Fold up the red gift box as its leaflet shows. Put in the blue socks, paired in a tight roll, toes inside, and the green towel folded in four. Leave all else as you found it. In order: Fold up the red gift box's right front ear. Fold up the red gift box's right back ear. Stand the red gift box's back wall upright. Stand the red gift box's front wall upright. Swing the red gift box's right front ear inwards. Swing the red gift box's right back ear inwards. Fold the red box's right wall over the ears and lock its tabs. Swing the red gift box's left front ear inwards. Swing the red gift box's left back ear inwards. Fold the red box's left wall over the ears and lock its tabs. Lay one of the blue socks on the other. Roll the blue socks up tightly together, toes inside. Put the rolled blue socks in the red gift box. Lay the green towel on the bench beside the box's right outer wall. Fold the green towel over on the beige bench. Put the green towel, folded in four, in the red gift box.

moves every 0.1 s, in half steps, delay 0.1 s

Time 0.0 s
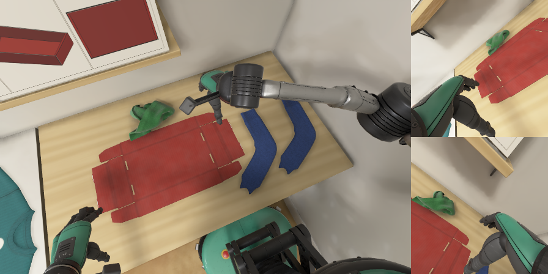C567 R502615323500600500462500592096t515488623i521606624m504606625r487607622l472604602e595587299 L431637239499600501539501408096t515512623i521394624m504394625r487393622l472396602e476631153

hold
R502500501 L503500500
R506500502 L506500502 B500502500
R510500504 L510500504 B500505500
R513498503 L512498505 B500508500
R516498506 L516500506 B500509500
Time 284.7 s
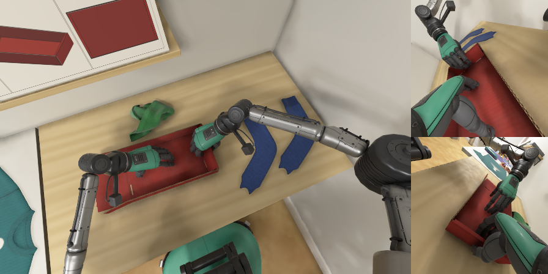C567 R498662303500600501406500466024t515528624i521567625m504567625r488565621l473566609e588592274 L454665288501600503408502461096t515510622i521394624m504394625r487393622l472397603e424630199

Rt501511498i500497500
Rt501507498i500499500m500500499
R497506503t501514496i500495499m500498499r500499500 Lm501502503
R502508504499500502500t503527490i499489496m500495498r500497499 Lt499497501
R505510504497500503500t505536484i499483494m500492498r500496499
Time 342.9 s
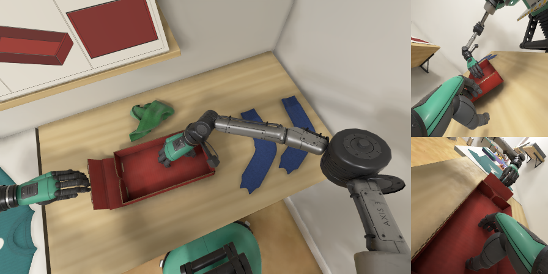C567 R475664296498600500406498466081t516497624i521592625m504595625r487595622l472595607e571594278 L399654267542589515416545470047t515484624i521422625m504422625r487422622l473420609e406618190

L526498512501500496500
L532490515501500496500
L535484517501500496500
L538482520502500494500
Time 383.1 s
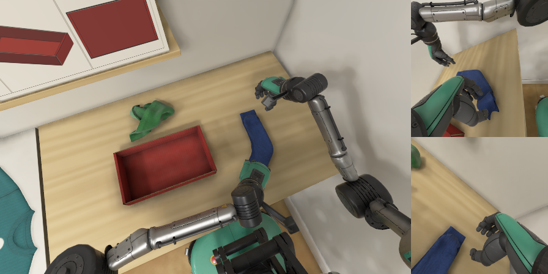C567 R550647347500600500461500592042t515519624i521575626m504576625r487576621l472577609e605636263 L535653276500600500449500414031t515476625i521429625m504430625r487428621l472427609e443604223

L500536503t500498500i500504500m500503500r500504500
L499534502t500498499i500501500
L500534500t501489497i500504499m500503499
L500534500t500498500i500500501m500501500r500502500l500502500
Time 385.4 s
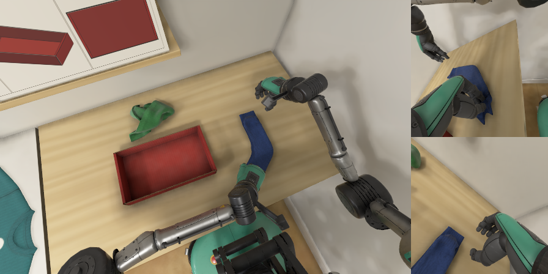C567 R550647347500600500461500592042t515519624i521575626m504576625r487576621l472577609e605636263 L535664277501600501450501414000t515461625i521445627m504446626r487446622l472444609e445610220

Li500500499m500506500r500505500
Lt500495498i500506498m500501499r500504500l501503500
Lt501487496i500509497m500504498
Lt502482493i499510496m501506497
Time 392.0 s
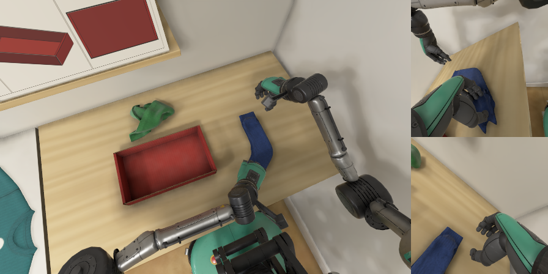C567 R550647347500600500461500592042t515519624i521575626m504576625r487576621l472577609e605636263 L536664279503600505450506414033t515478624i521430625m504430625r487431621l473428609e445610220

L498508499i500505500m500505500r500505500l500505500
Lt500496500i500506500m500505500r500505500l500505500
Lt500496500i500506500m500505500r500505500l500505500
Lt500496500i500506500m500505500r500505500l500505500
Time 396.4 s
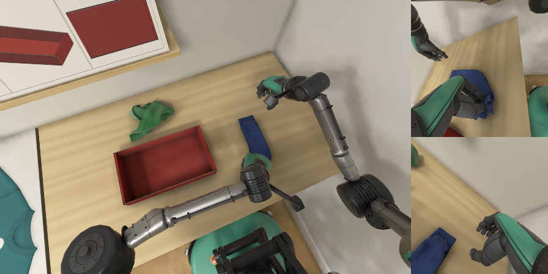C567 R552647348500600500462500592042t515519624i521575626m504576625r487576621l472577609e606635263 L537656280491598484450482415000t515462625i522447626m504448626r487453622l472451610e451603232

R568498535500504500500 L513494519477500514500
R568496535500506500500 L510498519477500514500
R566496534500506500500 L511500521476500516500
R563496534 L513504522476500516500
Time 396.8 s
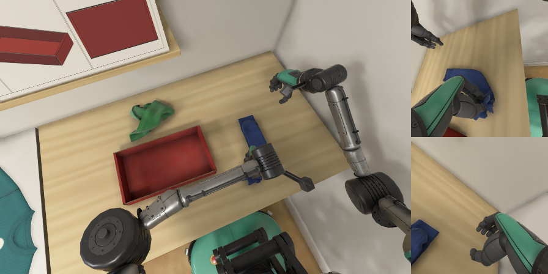C567 R565646355500600500465500594042t515519624i521575626m504576625r487576621l472577609e611633265 L538655283482593469453464419000t515462625i522447626m504448626r487453622l472451610e460599240

R553498528501504498500 L514508520477500514500
R537498519 L513510522477500514500
R519498509500502500500 L511512521477500514500
L510514519478500516500
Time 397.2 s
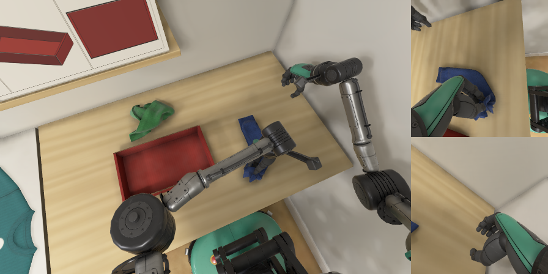C567 R576646361500600500468500595042t515519624i521575626m504576625r487576621l472577609e614631267 L541656287473584453458446427000t515462625i522447626m504448626r487453622l472451610e472598246

L511520518478500516500
L511522518477500514500
L509520514482500511500
L505514510488500508500
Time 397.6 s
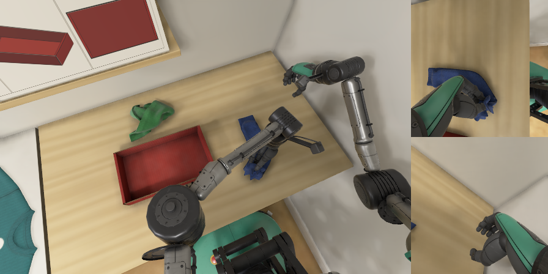C567 R577646361500600500468500595042t515519624i521575626m504576625r487576621l472577609e614631267 L543659290465572439464430438000t515462625i522447626m504448626r487454622l472451610e488598249

L502508504
hold
hold
hold
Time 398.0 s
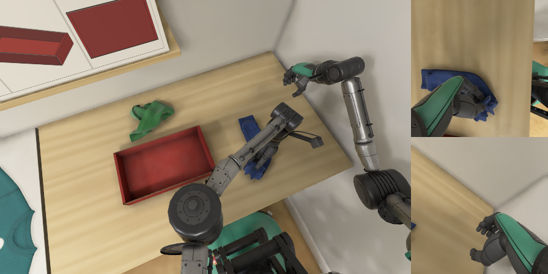C567 R577646361500600500468500595042t515519624i521575626m504576625r487576621l472577609e614631267 L543661291463567435466425442000t515462625i522447626m504449626r487453622l472451610e494598250

hold
hold
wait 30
L500500503
L503502505
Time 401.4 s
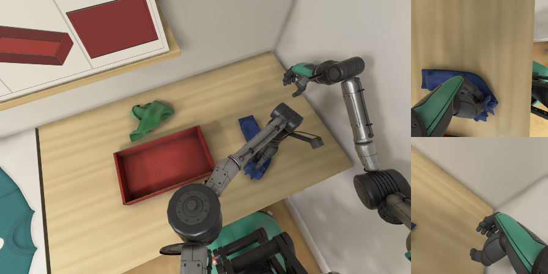C567 R577646361500600500468500595042t515519624i521575626m504576625r487576621l472577609e614631267 L543661291463567436466426442000t515462625i522447626m504449626r487454622l472451610e494598250

L506502508
L505502507
L503500505
hold
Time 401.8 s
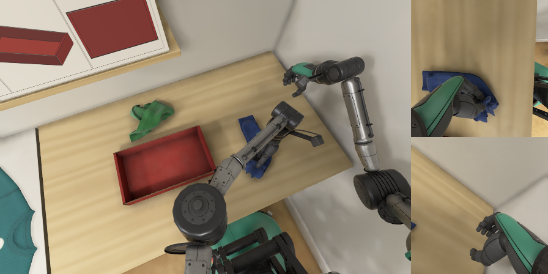C567 R577646361500600500468500595042t515519624i521575626m504576625r487576621l472577609e614631267 L544662293463567436466426442000t515462625i522447626m504449626r487453622l472451610e497597250

hold
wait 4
L500498497t502479491i498511495m500506497r500498500l500499500
Lt501489496i498503498m500500499r500493500l500495500
L498496499t500502499i499493500m500492500r500484502l499487500
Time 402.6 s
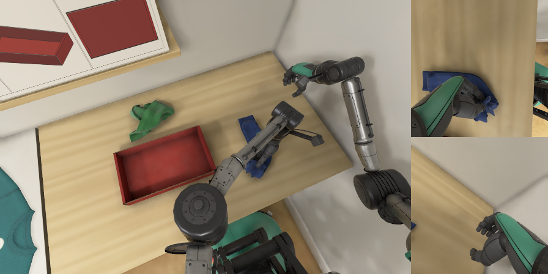C567 R577646361500600500468500595042t515519624i521575626m504576625r487576621l472577609e614631267 L544662293463567436466426442000t515462625i522447626m503449626r487453622l472450609e497597250

L498496499t501508500i500490500m501489500r500489500l500486500
L497494497t501510500i500491500m501489500r501492499l500491500
L500494497m500494500r500495499l501494500
L502494501501500498500t500502500i500498500r500496500
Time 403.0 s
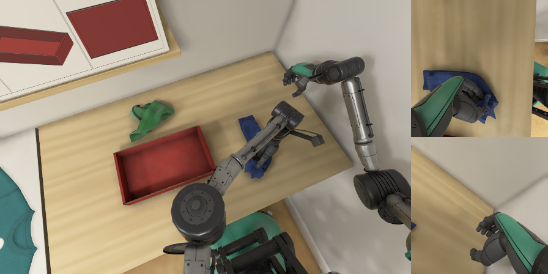C567 R577646361500600500468500595042t515519624i521575626m504576625r487576621l472577609e614631267 L544661293463567436466426442017t515469625i521437626m504437625r488439621l472437610e496597250

L505492507504500498500
L508488515505500497500i500501500
L511484518508500497500m500501500
L513478519514500493500
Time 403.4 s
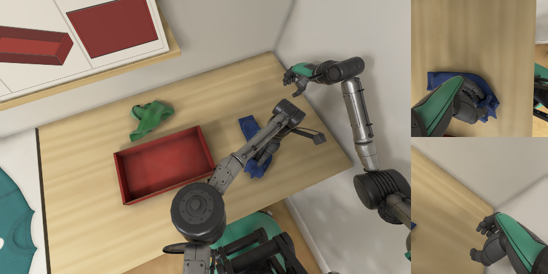C567 R577646361500600500468500595042t515519624i521575626m504576625r487576621l472577609e614631267 L545659295464569438465428440019t515470625i521436626m504436625r487436622l473434610e496596250

L510470516519500487500
L505464510526500483500
L498460499530500481500e416490496
L489460488533500481500e404490488
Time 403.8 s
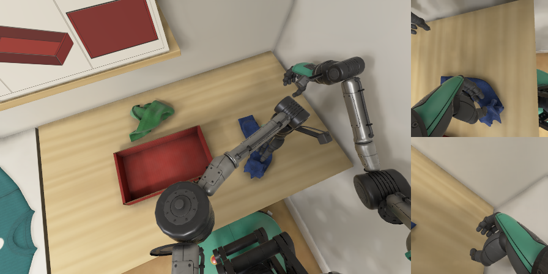C567 R577646361500600500468500595042t515519624i521575626m504576625r487576621l472577609e614631267 L547653298470581449459441430018t515470625i521437626m504437625r487436622l473434610e490595250

L482464479533500481500
L474468472534500479500
L471476467530500481500
L480486474517500486500
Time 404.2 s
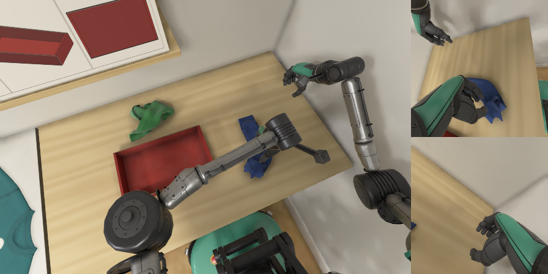C567 R577646361500600500468500595042t515519624i521575626m504576625r487576621l472577609e614631267 L543647295482594471453466418018t515470625i521437626m504437625r487436622l473434610e470594246

hold
L501500498
hold
hold
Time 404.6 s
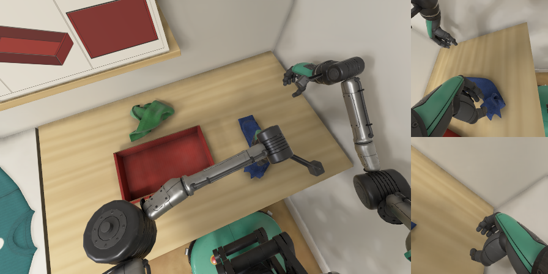C567 R577646361500600500468500595042t515519624i521575626m504576625r487576621l472577609e614631267 L542646292486596476452472417018t515470625i521437626m504437625r487436622l473434610e462595242

hold
L501508498t500505500i500495500m500495500r500495500l500495500
L501518498499500502500t500507500i500493500m500493500r500493500l500493500
L503528500496500505500
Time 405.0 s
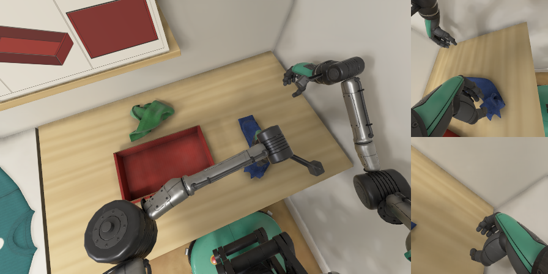C567 R577646361500600500468500595042t515519624i521575626m504576625r487576621l472577609e614631267 L542647292486596476452472417023t515472625i521434626m504434625r487433622l473431610e462595243

L504534501495500503500
L503538500495500503500
L501540498496500502500
L501538498497500503500
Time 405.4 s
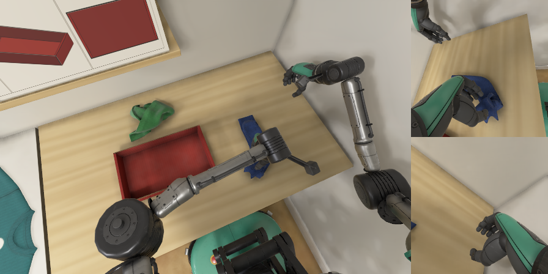C567 R577646361500600500468500595042t515519624i521575626m504576625r487576621l472577609e614631267 L542654292484595472453468418032t515477625i521430626m504430625r487429622l473427610e465598243

L500536500
L500530500499500502500
L500522500
L500510500
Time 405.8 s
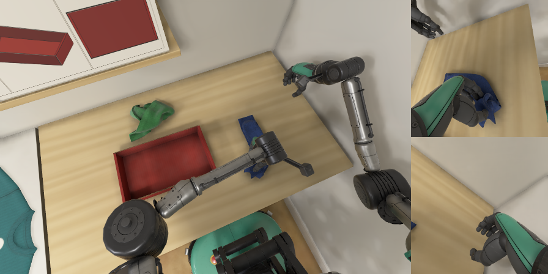C567 R577646361500600500468500595042t515519624i521575626m504576625r487576621l472577609e614631267 L542661292483594470453466419032t515477625i521430626m504430625r487429622l473427610e467601243

hold
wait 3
Lt500494500i500506500m500505500r500505500l500504500
hold
Lt500494500i500506500m500505500r500506500l500504500
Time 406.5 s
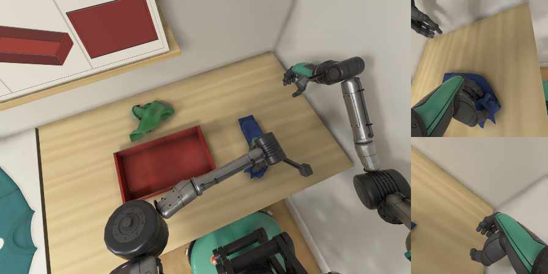C567 R577646361500600500468500595042t515519624i521575626m504576625r487576621l472577609e614631267 L542662292483594471453466419030t515476625i521431626m504431625r487430622l473428610e467601242

Lt500495500i500506500m500505500r500506500l500505500
Lt500495500i500506500m500505500r500506500l500505500
Lt500495500i500506500m500505500r500506500l500505500
Lt500495500i500507500m500505500r500506500l500506500
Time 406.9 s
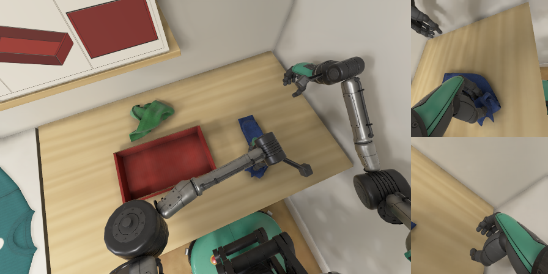C567 R577646361500600500468500595042t515519624i521575626m504576625r487576621l472577609e614631267 L542662292483594471453466419015t515469625i521439626m504438625r487438622l473434610e467601242

Lt500494500i500507500m500505500r500506500l500506500
Lt500494500i500507500m500506500r500506500l500506500
Lt500494499i500508498m500506499r500506500l500506500
Lt500492499m500506499r500506500l500506500
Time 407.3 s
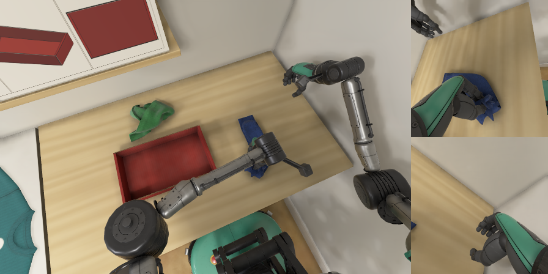C567 R577646361500600500468500595042t515519624i521575626m504576625r487576621l472577609e614631267 L542661292483594471453466419004t515464625i521446627m504444626r487446622l473441610e467601242

Lt500493499i500504499m500506500r500506499l500506499
Lt500494499m500506500l500506499
Lt501491498i499504499m500501499
Lt501482495i499509497m501503498l500502500
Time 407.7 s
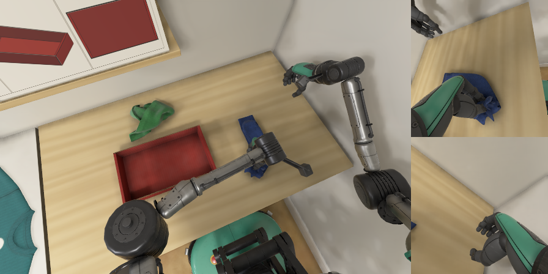C567 R577646361500600500468500595042t515519624i521575626m504576625r487576621l472577609e614631267 L542661292483594471453466419002t515465626i522449626m503449627r487453621l472449609e467601242

Lt502474490i498514494m501505496
Lt503469488i498517493m501508496
hold
hold
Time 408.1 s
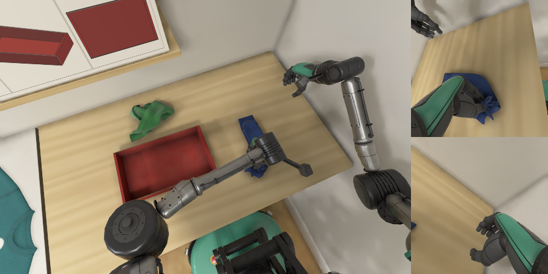C567 R577646361500600500468500595042t515519624i521575626m504576625r487576621l472577609e614631267 L542661292483594471453466419000t514463626i520449626m504448626r487453621l472451609e467601242

L500500497
hold
L500502497
L498502499
L497502497
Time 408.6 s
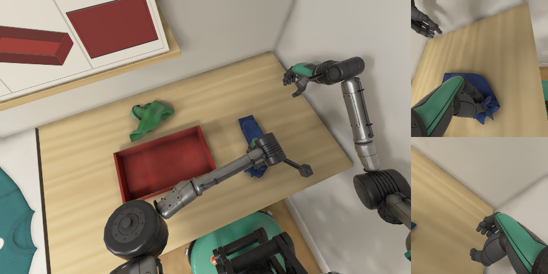C567 R577646361500600500468500595042t515519624i521575626m504576625r487576621l472577609e614631267 L542662292483594471453466419000t514463626i520449626m504448626r487453621l472451609e467601242

hold
L500500497
hold
hold
hold
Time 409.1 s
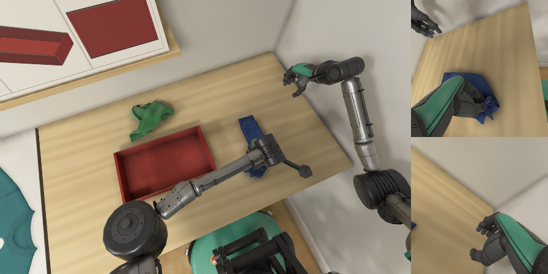C567 R577646361500600500468500595042t515519624i521575626m504576625r487576621l472577609e614631267 L542662292483594471453466419000t514463626i520449626m504448626r487453621l472451609e466602242

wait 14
L500488500501500498500e493488502
L500474500505498497500
L500456503510496495500
L500448500511494494500t504471488
L500444500512494492500
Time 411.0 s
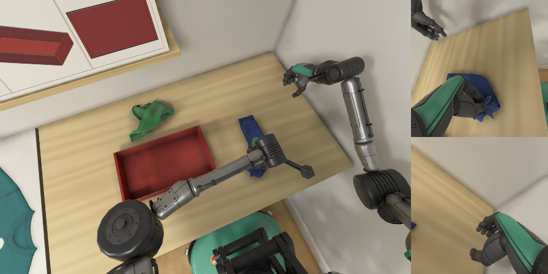C567 R577646361500600500468500595042t515519624i521575626m504576625r487576621l472577609e614631267 L542657292485595474453470417000t514463626i520449626m504448626r487453621l472451609e464599242

L500444500512494492500
L499442502514494493500
L499446502512492495500
L500456500510492495500
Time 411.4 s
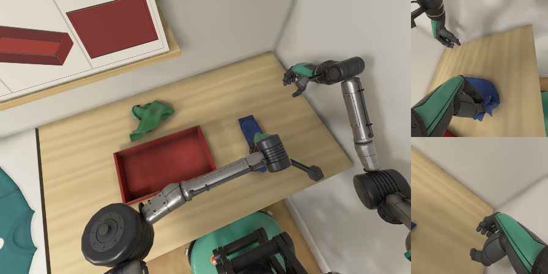C567 R577646361500600500468500595042t515519624i521575626m504576625r487576621l472577609e614631267 L542646292491598482456480413000t514463626i520449626m504448626r487453621l472451609e460596241

L498468499507494495500
L498484499
L500494500
hold
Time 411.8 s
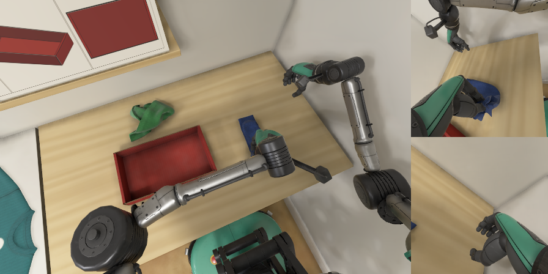C567 R577646361500600500468500595042t515519624i521575626m504576625r487576621l472577609e614631267 L542639292494599487459486410000t513463626i520449626m504448626r487453621l472451609e458595240

hold
hold
hold
L498486499504496498500
L497470500508494497500e490484499
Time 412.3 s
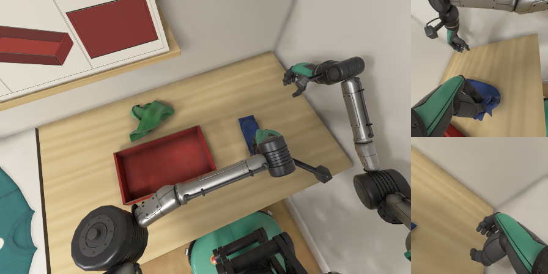C567 R577646361500600500468500595042t515519624i521575626m504576625r487576621l472577609e614631267 L542639293494599487459486410000t513463626i520449626m504448626r487453621l472451609e458595240

L497452500512490495500
L496440499515488495500
L496434499517486493500
L496434499517486493500
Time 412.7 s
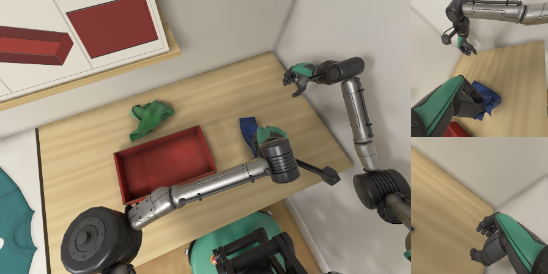C567 R577646361500600500468500595042t515519624i521575626m504576625r487576621l472577609e614631267 L542630293498600495465495407000t513463626i520449626m504448626r487453621l472451609e456591240

L498436499515488495500
L498436496515488498500
L498436496514486499500
L500434497513486498500e503466508
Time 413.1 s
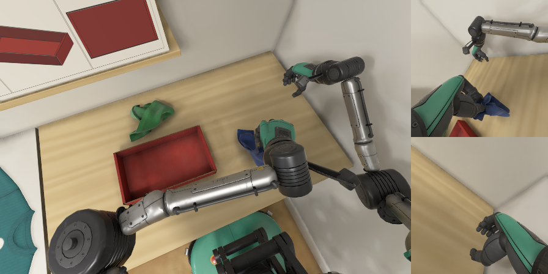C567 R577646361500600500468500595042t515519624i521575626m504576625r487576621l472577609e614631267 L542617293501600506473507404000t513463626i520449626m504448626r487453621l472451609e454588240

L500436497513486498500
L498434499513486498500
L498434499513486498500
L500438497513488498500
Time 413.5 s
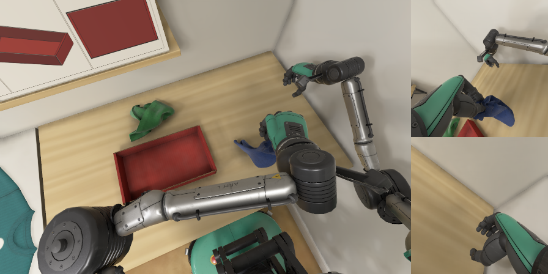C567 R577646361500600500468500595042t515519624i521575626m504576625r487576621l472577609e614631267 L541604293502599516483516403000t513463626i520449626m504448626r487453621l472451609e455581241

L500450497510490498500
L498464499508492499500
L498482499
hold
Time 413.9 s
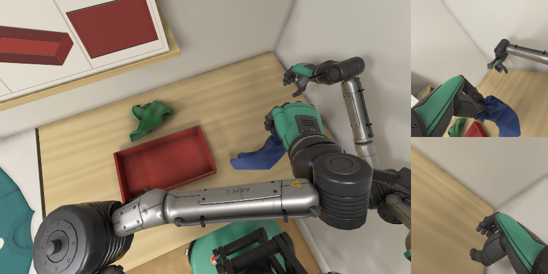C567 R577646361500600500468500595042t515519624i521575626m504576625r487576621l472577609e614631267 L541594292502597523491523403000t513463626i520449626m504448626r487453621l472451609e457577243

L500498500
hold
hold
hold
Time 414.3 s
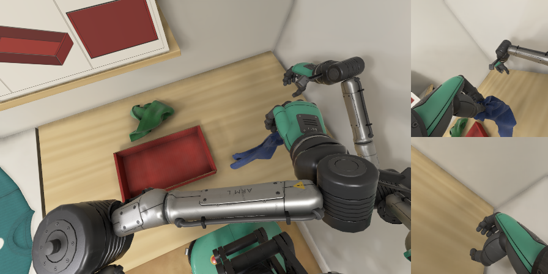C567 R577646361500600500468500595042t515519624i521575626m504576625r487576621l472577609e614631267 L541593292502597524491524403000t513463626i520449626m504448626r487453621l472451609e457576243

hold
hold
hold
hold
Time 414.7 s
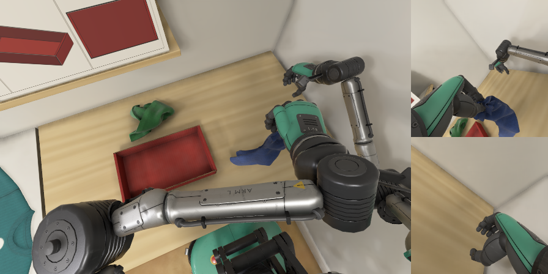C567 R577646361500600500468500595042t515519624i521575626m504576625r487576621l472577609e614631267 L541593292502597524491524403000t513463626i520449626m504448626r487453621l472451609e457576243

hold
hold
hold
hold
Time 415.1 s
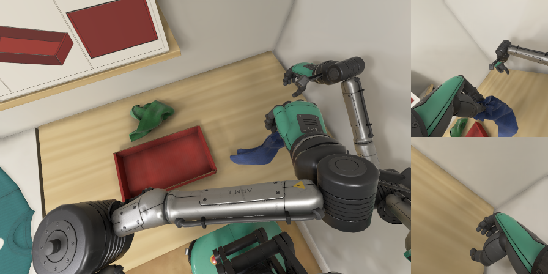C567 R577646361500600500468500595042t515519624i521575626m504576625r487576621l472577609e614631267 L541593292502597524491524403000t513463626i520449626m504448626r487453621l472451609e457576243

hold
hold
hold
hold
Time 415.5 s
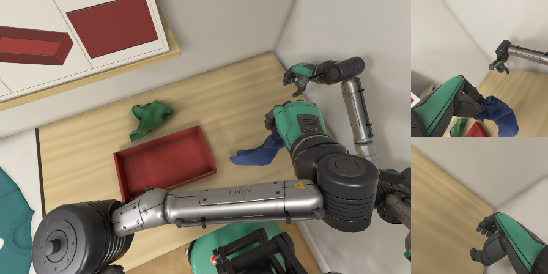C567 R577646361500600500468500595042t515519624i521575626m504576625r487576621l472577609e614631267 L541593292502597524491524403000t513463626i520449626m504448626r487453621l472451609e457576243

hold
L498506511501498498500
L496512526503496500500
L494522540506494500500
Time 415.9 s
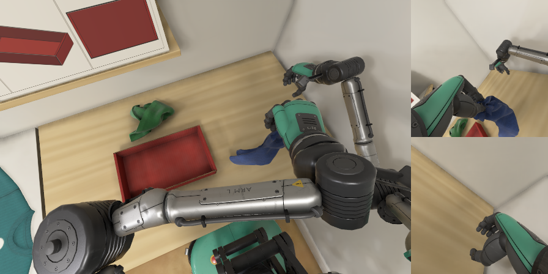C567 R577646361500600500468500595042t515519624i521575626m504576625r487576621l472577609e614631267 L541593294502597525492525403000t513463626i520449626m504448626r487453621l472451609e457577243

L495528549506492500500e504506501
L495532551507492498500
L495532549508492499500
L495538546507492501500
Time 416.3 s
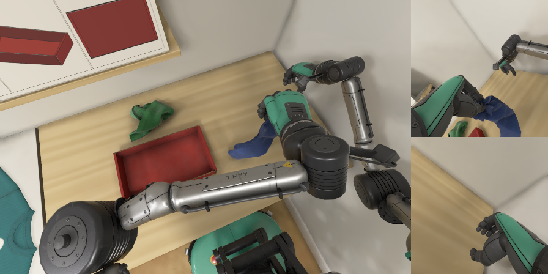C567 R577646361500600500468500595042t515519624i521575626m504576625r487576621l472577609e614631267 L540599304501596528497528404000t513463626i520449626m504448626r487453621l472451609e458578243

L495540546506494500500
L496542544506494500500
L494544543506494500500
L496546541506494500500
